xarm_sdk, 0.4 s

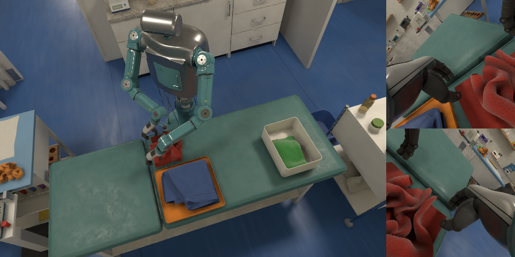R 458 24 750, -3 3 -100, 76 -65 -5, 41, tips 15 19 124, 21 75 125, 4 75 125. L 598 150 750, -4 3 -100, -76 65 5, 42, tips 15 -18 124, 21 -75 125, 4 -75 126. Base. Camera 1068 813 2253, -44 -32 -84, -49 87 -7
right.set_servo_cartesian([457.5, 24.1, 750.1, -177.4, -0.1, 49.2])
right.set_gripper_position(366)
right.move_thumb(14.7, 18.9, 124.0)
right.move_index(21.1, 75.0, 125.1)
right.move_middle(4.1, 75.4, 125.0)
left.set_servo_cartesian([597.7, 150.3, 750.3, 177.4, -0.1, -130.8])
left.set_gripper_position(373)
left.move_thumb(15.2, -18.2, 123.9)
left.move_index(20.9, -75.1, 125.4)
left.move_middle(4.1, -75.5, 125.8)
base.move(0.0, 0.0, 0.0)

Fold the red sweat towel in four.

right.set_servo_cartesian([458.3, 24.2, 740.4, -177.4, -0.1, 49.1])
right.set_gripper_position(299)
right.move_thumb(15.7, 22.9, 124.0)
right.move_index(21.1, 73.1, 125.1)
right.move_middle(4.1, 74.5, 125.0)
left.set_servo_cartesian([597.5, 150.0, 740.6, 177.4, -0.1, -131.1])
left.set_gripper_position(313)
left.move_thumb(15.3, -20.5, 123.9)
left.move_index(20.9, -72.6, 124.9)
left.move_middle(4.1, -73.5, 125.2)
